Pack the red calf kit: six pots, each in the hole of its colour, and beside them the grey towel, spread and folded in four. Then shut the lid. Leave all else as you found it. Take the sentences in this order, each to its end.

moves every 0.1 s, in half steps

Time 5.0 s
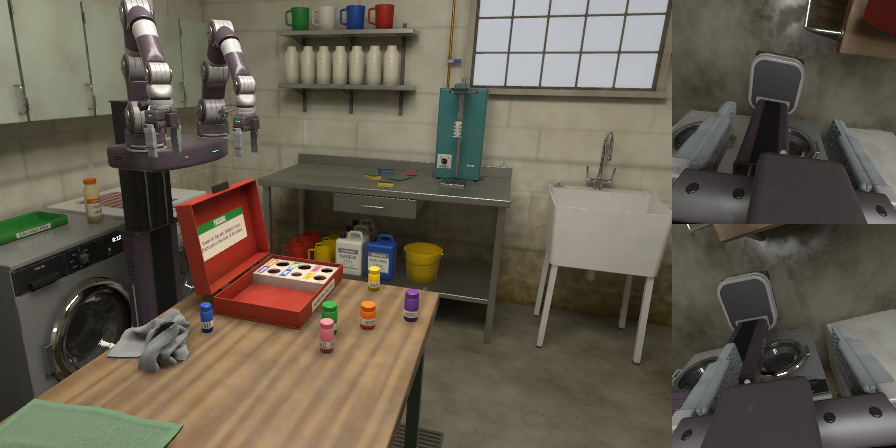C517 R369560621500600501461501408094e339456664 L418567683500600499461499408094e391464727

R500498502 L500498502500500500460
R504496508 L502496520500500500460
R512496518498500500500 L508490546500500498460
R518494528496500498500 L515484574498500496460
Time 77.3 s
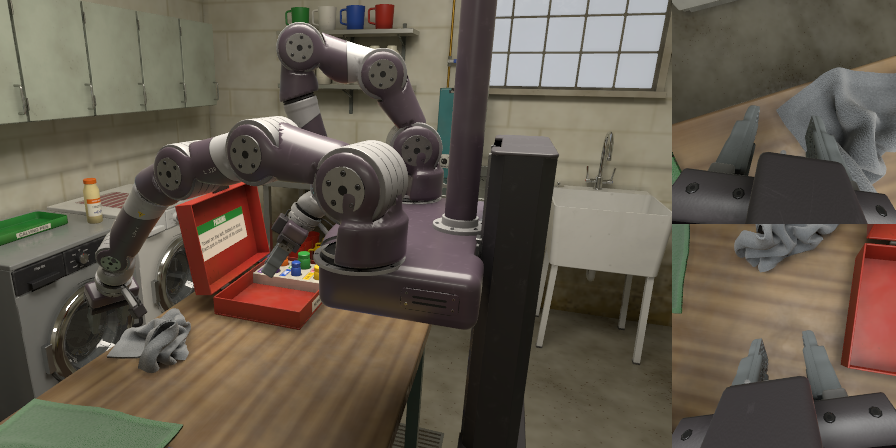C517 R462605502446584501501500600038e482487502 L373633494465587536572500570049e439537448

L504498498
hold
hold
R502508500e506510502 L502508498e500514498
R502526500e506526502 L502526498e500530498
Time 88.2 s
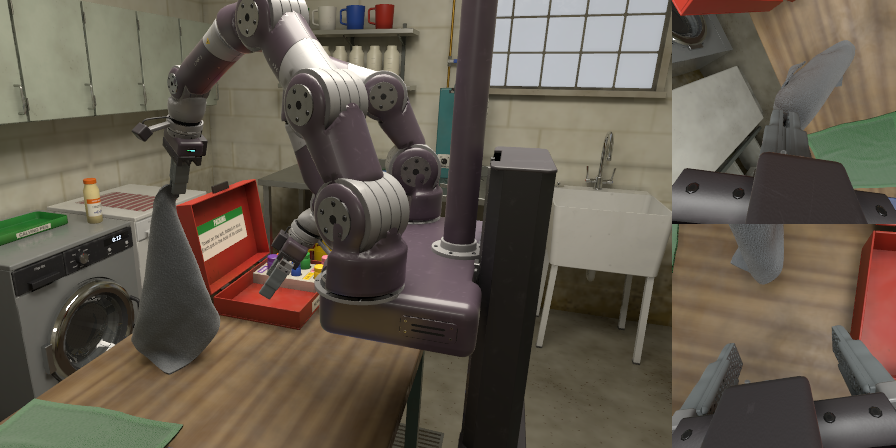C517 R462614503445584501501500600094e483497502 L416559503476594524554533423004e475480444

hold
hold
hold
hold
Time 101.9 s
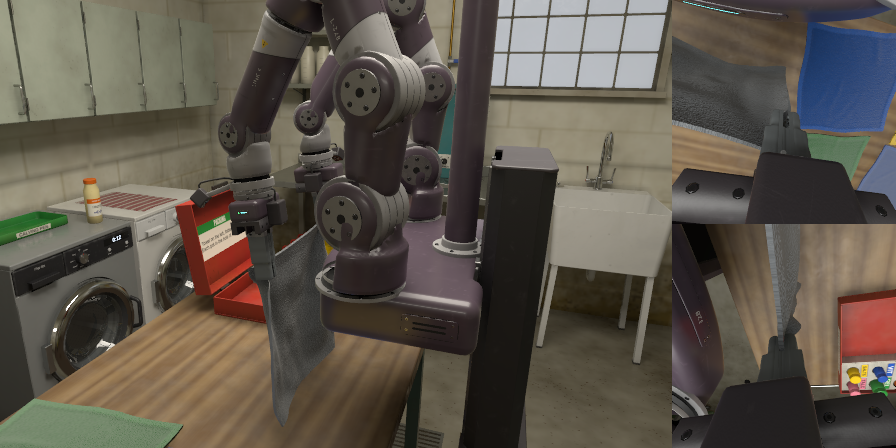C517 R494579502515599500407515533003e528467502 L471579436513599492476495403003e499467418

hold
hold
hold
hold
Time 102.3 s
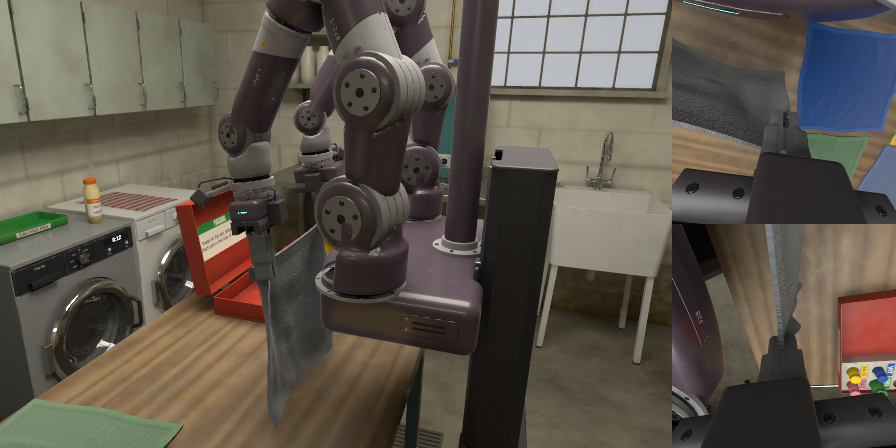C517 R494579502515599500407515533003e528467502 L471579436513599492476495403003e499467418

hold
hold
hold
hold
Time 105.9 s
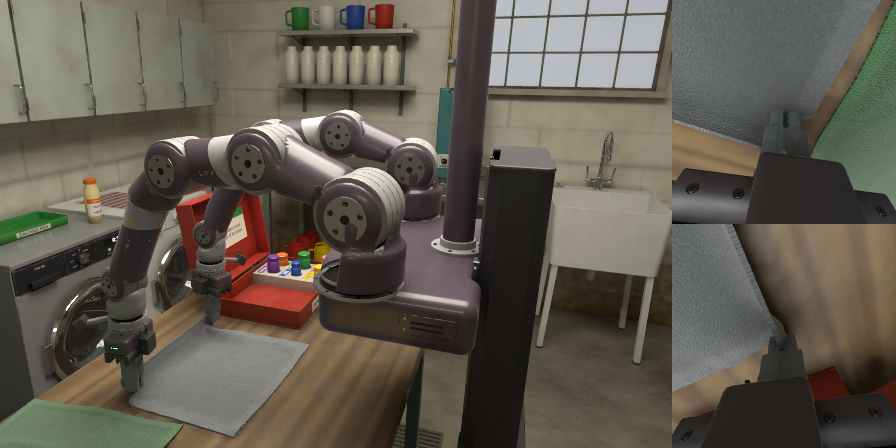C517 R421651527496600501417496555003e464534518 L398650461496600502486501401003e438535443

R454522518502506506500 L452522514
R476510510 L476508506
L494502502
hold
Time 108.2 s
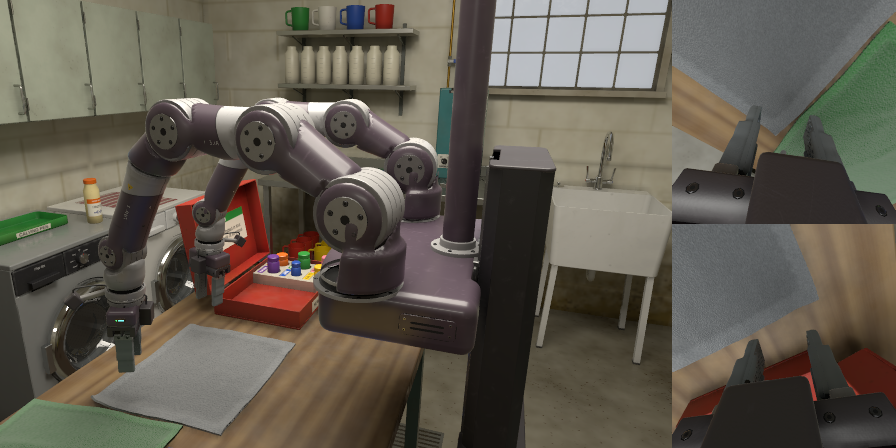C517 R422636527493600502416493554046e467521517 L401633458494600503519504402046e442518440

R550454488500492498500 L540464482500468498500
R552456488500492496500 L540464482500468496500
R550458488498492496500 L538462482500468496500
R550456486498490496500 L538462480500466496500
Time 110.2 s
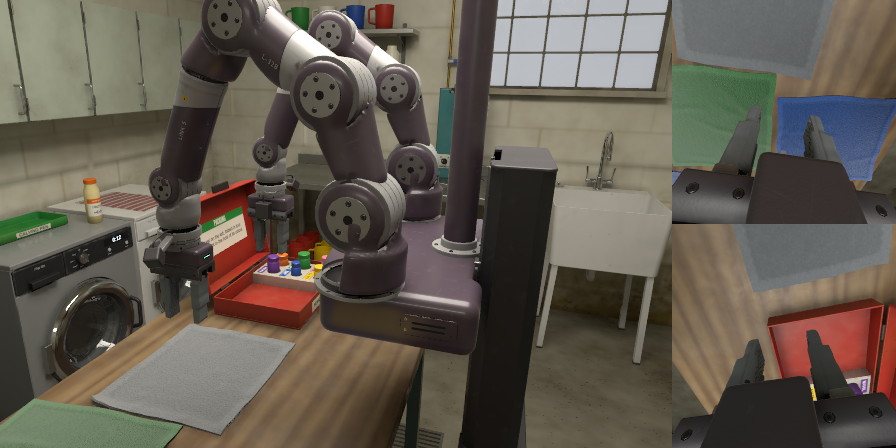C517 R462599518499600500406499533046e497481510 L435600441499600501595501468046e468482428

R506514496500498500500e502500500 L506512498e486504506
R512540488e472522500 L514538496500498500500e488504506
R516564482500498500500e476514500 L520564496e462538518
R520584480e448554500 L524584496
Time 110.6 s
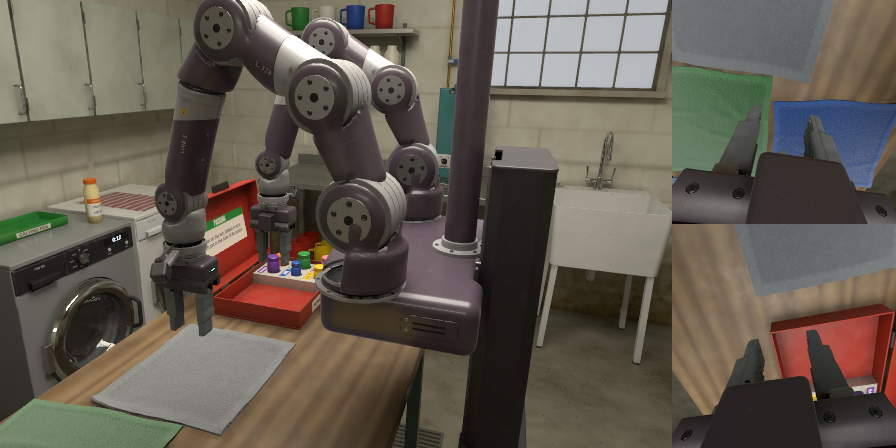C517 R464608515499600500405499532046e493486510 L438608440499600500595501469046e462487430

R522596478500498500500e436564501 L530594496500498500500
R522596476500496500500 L530594496
R526594474 L530592494500498500500
R526592474500498502500 L532590494500498500500e452584526
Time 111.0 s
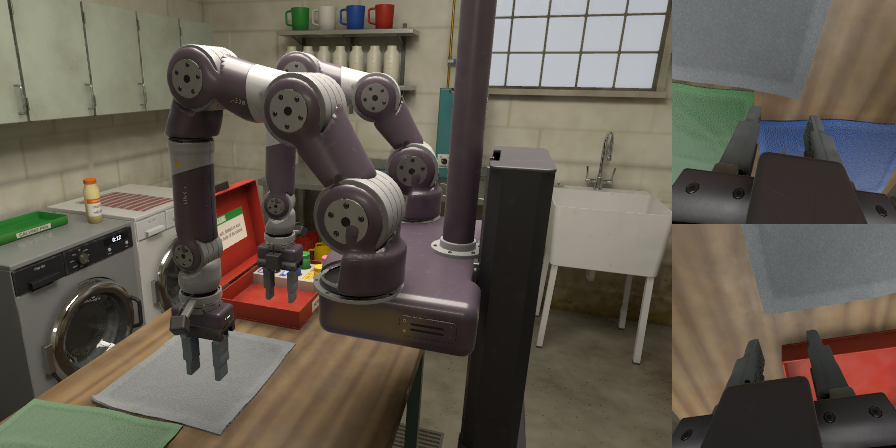C517 R469630510500600500405500530046e479502509 L444630439500600500595500470046e451503435

R522580480500498502500 L530578494500498500500
R518562486500498500500 L522560496
R512540490 L514538498
R506516494
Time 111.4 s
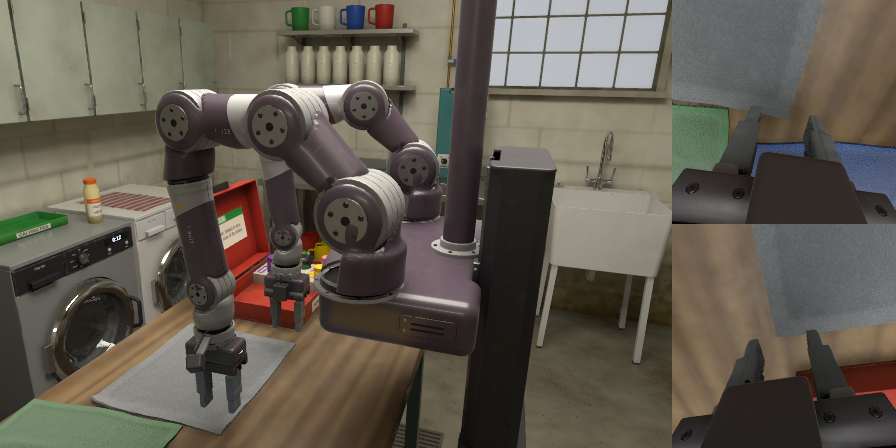C517 R473644507501600500404501529046e473516507 L448644438501600500596499471046e445517439

R504500498 L504500500
L502498500
hold
R500510502 L498508498
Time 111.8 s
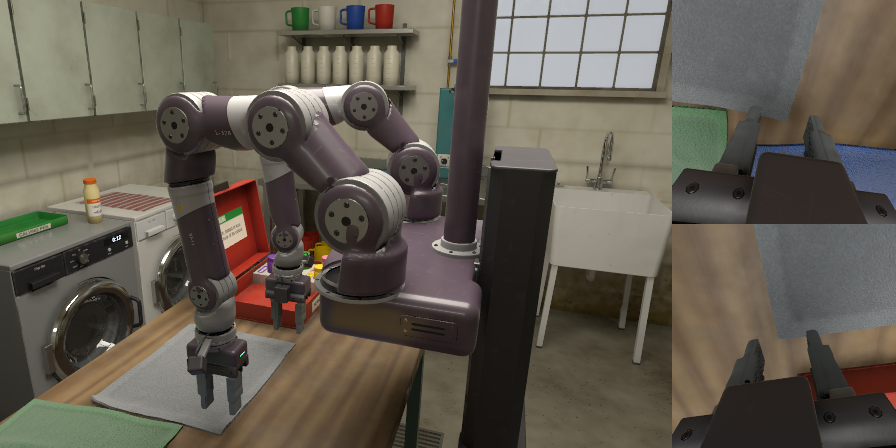C517 R473644507500600500404500529046e473516507 L448644438500600500596500471046e445517439

R500530504 L496526494
R500540504500502502500 L496536492
R502538502 L496534494
R502532500 L500530498
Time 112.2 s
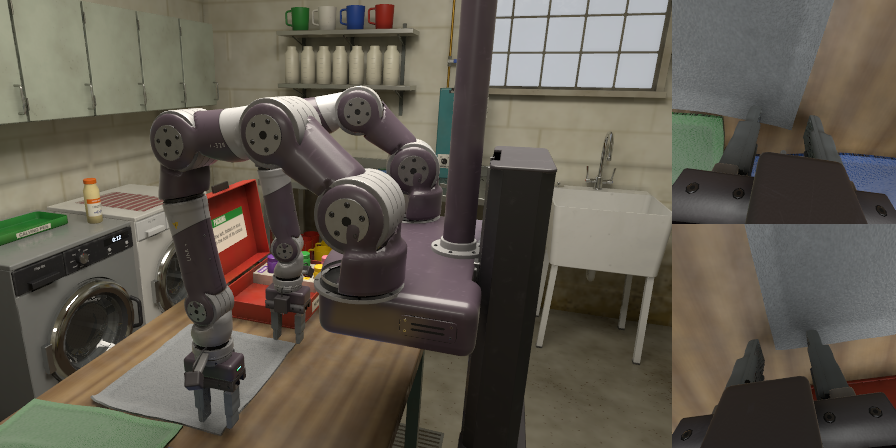C517 R473652507500600500404500529046e471524508 L447651437501600500596499471046e443524438

R502528500 L504528500
R502520500 L504520500
R502510500
hold
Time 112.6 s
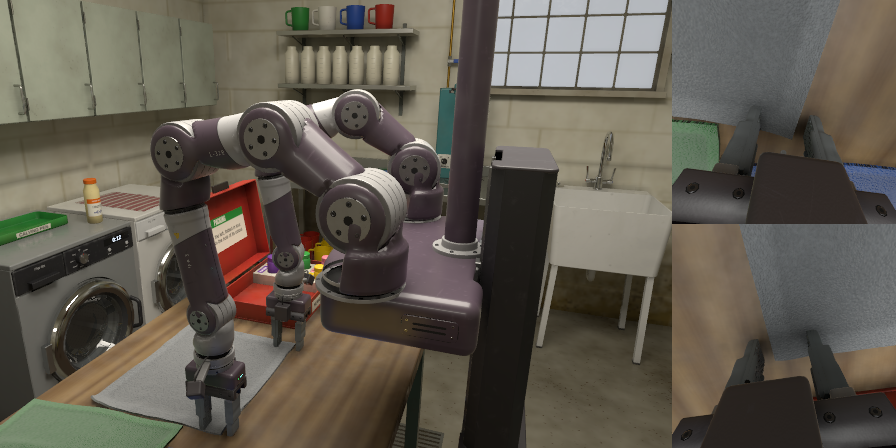C517 R473656507499600500404499529046e470528508 L447654437499600500596501471046e442528439

L502510500500500498500
hold
hold
R504506500500500496460 L502508500500500496460
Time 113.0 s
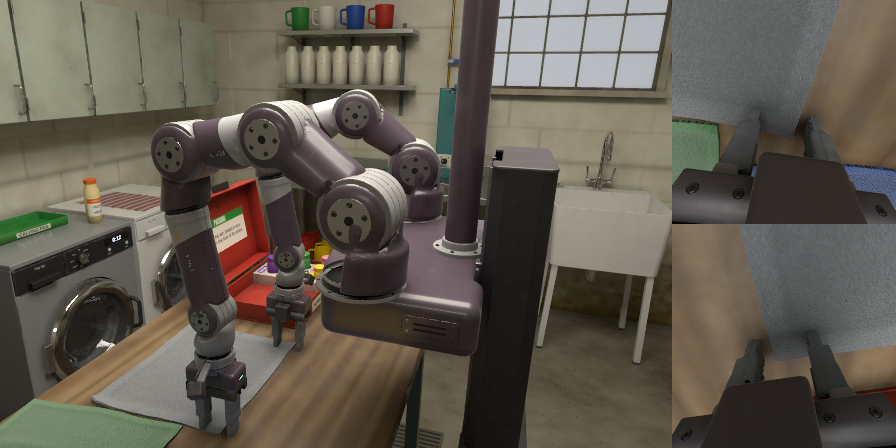C517 R473656507498600500404498529046e470528508 L447654437498600500596502471045e442528438

R504506500500500496460 L502508500500500496460
R506506500498498496490 L506510498498500496467
R508506498498500498495
hold
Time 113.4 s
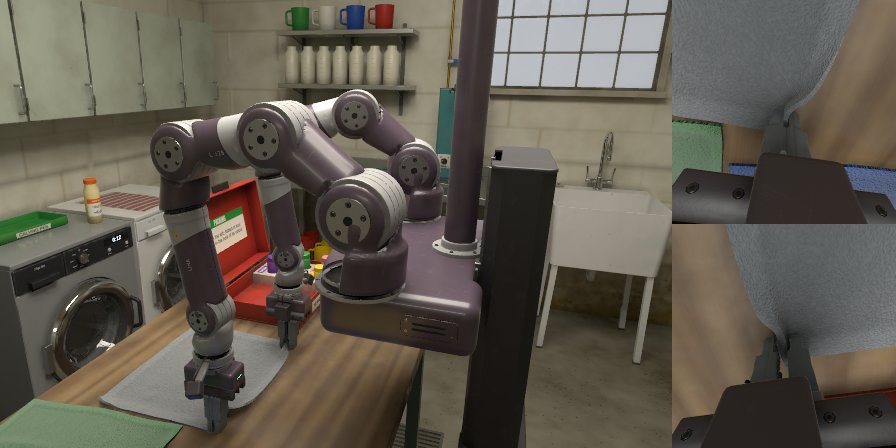C517 R472656507498600500404498529005e470528508 L446654437498600500596502471003e442528438

hold
hold
hold
hold
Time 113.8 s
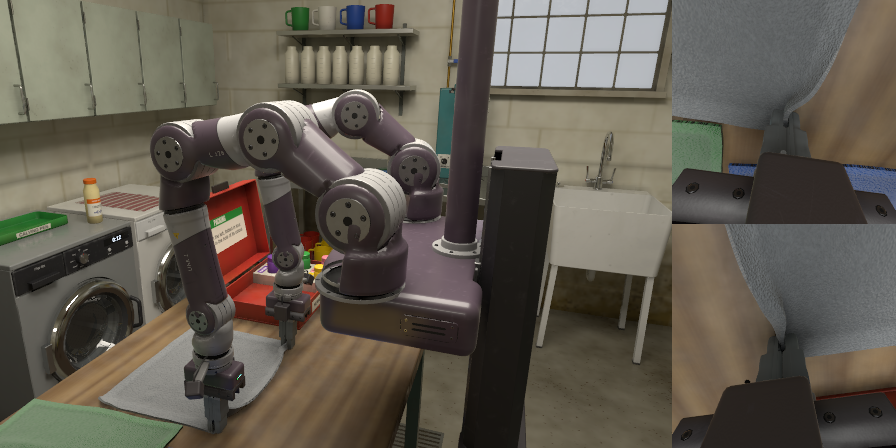C517 R472656507498600500404499529005e470528508 L446654437498600500596502471003e442528438

R496476502500500496500 L498480500498502496500
R484446506500500494500 L482450504498502494500
R466424512 L458428512
R448414516 L442420518
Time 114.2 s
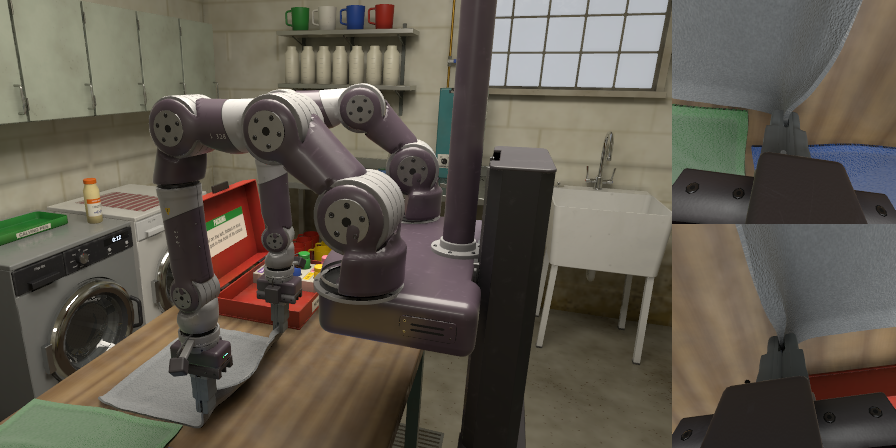C517 R466644509501600500404501530005e472518509 L440643439501600500595499470003e444518437

R434424521 L428430523
R420438525 L414444527
R408456529 L404464531
R402474531 L400482533
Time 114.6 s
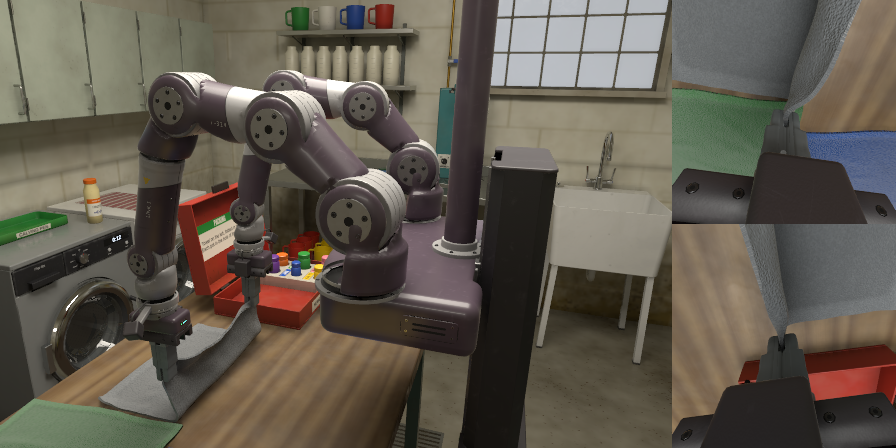C517 R450633514501600500404501529005e474508511 L423633444502600500596498470003e444510436

R402498531 L402504531
R404520531 L406522531
R414540527 L414542529500500502500
R424556523502500502500 L424558525
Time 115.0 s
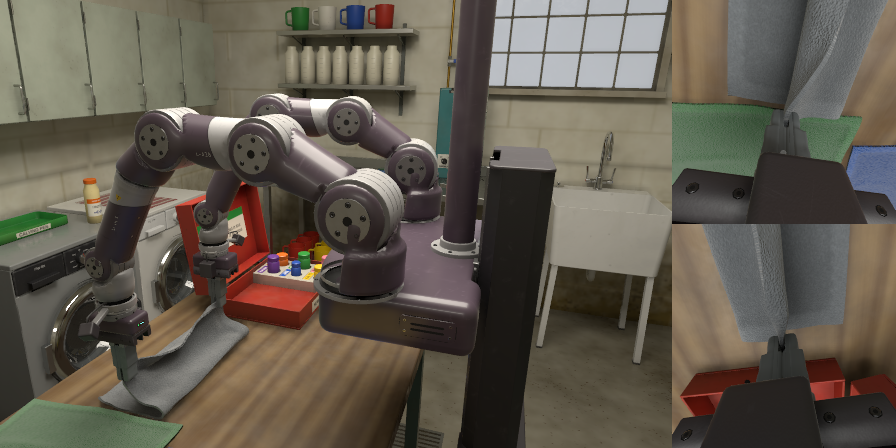C517 R427638521502600499404502529005e467520514 L399639452503600499595497470003e438523437

R444556518 L446558516
R464548512 L466548510
R486526504 L486526504
R500508500 L498508500
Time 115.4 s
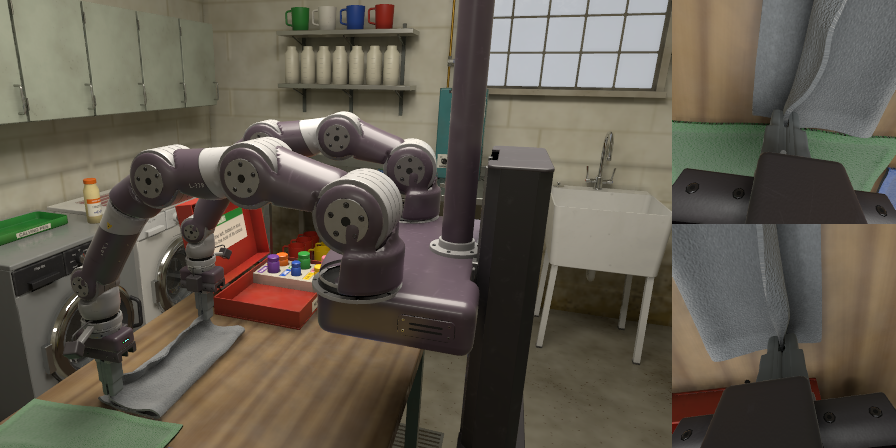C517 R420647523502600500404502529005e463534515 L392647454502600500595498470003e434538438

hold
hold
hold
hold
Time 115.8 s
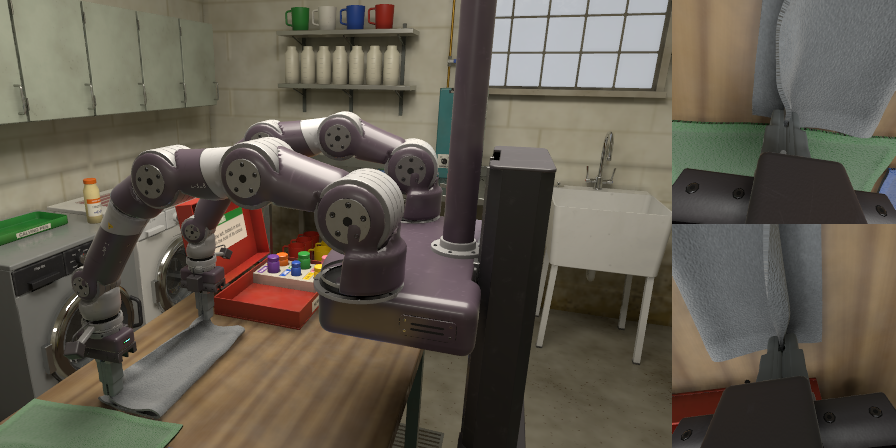C517 R420647523501600500404501529005e463534515 L392648454501600500595499470003e434538438

hold
L504498500
hold
R502502502 L502502502
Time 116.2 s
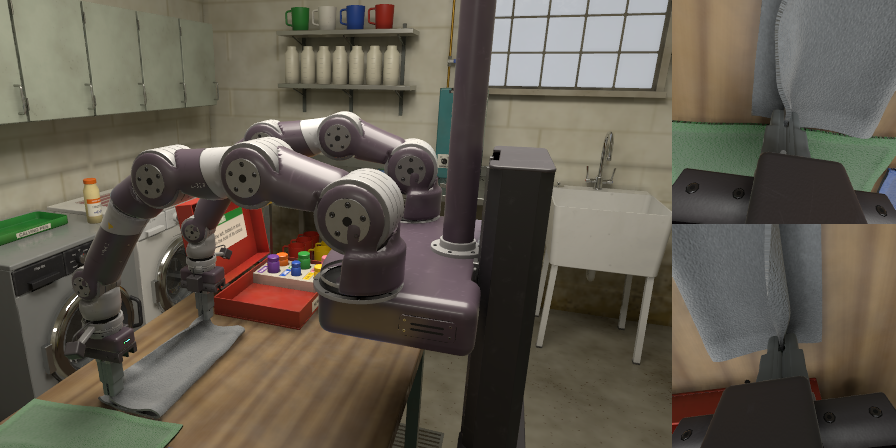C517 R420647523501600500404501529005e463534515 L392648454501600500595499470003e434538438

R498514508 L502508508
R496522510 L502512512
R498524512 L502512512
R500518510 L502510510
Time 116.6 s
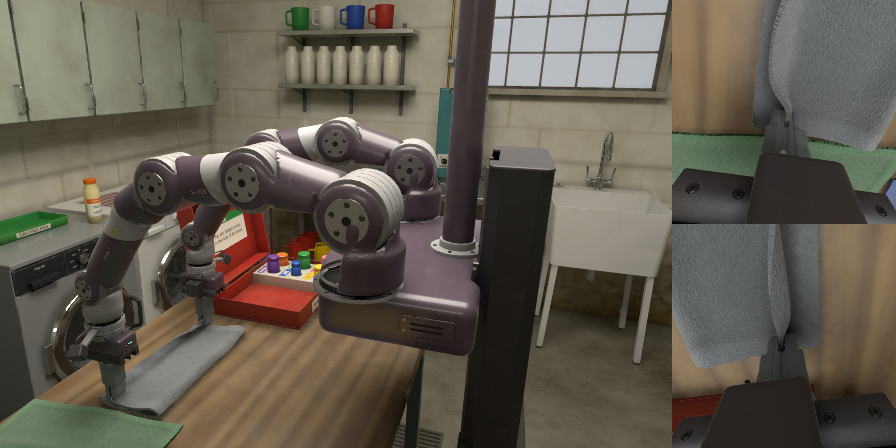C517 R419652525501600500404501529005e462539517 L392651457502600500595498470003e435541440

hold
hold
hold
hold
hold
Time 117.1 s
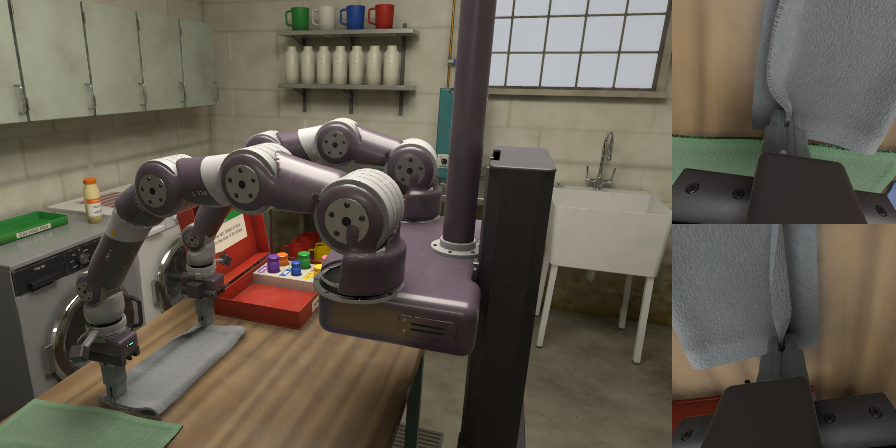C517 R419652526501600500404501529005e462540517 L392651457501600500595499470003e435542440

R502500500500500500540 L502498500500500500540
R502498500500500500540 L502498500500500500540
R502498500500500500540 L504498498500500500540
R502498500500500500518 L504498498500500500521
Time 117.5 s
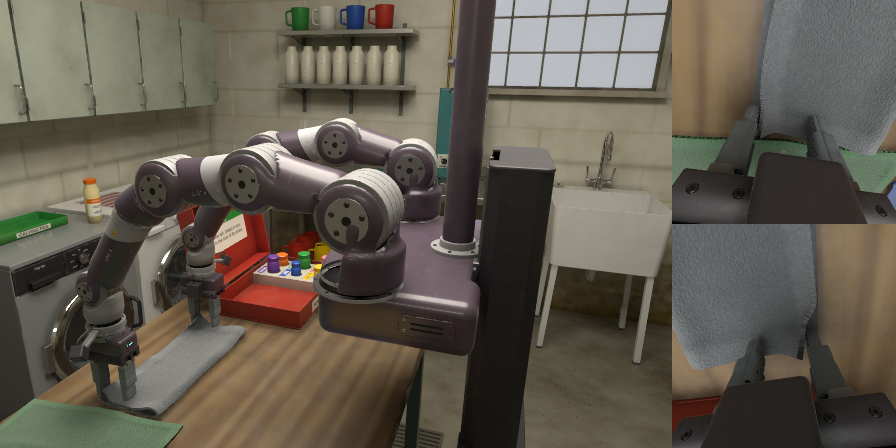C517 R419653526501600500404501529046e462540517 L392651457502600500595498470050e435542440

hold
hold
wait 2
R502494500 L502496500
R502470500 L500484500
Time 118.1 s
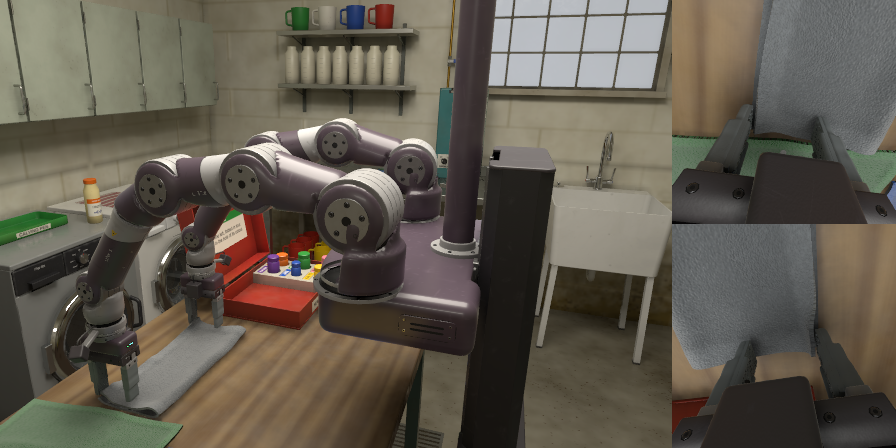C517 R419653526501600500404501529063e462540517 L392651457502600500595498470062e435542440

R502446498 L498468500
R506454496498512500500 L504460494500498500500
R510476496498524500500 L510458488500496500500
R508488496500532500500 L520460478502490500500
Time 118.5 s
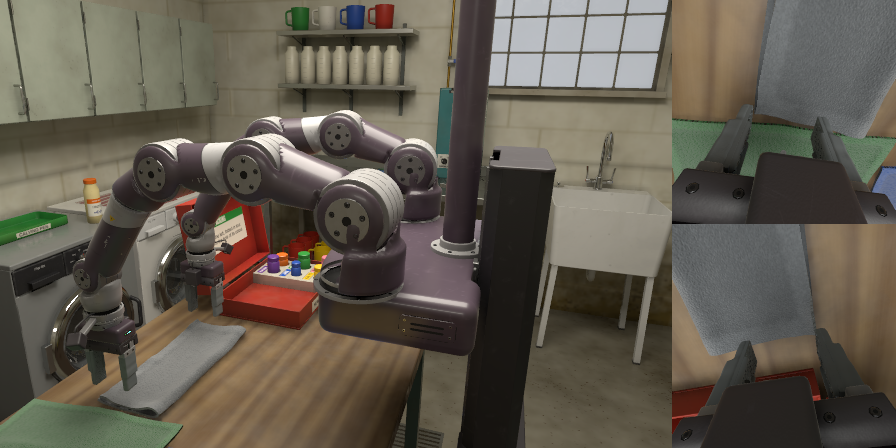C517 R419644525501600499407501538063e464532517 L393643456501600500596499472062e435534439

R506494498500536500500 L528464470502482500500
R506494498500536500500 L532466462504480500500
R508496496500536500500 L536468458504480500500
R508496496500534500500 L538470458502480500500
